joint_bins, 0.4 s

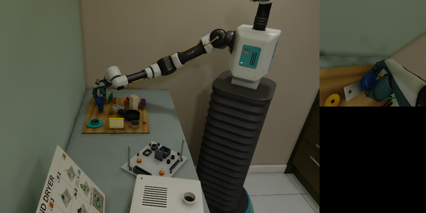R joints 17 51 48 13 -66 76, 320 -771 42, 1 0 -100, -12 -99 0, 45, tips 15 16 124, 25 75 125, 6 76 125, -10 40 59, -21 39 54. Torso joints 433. Base. Camera 1354 149 761, -79 -39 -48, -48 88 8

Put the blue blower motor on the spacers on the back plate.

122 133 140 134 120 130 79 128 129 127 128 128 128 128 128 128 127 129 126 127 129 126 128 128 128 128
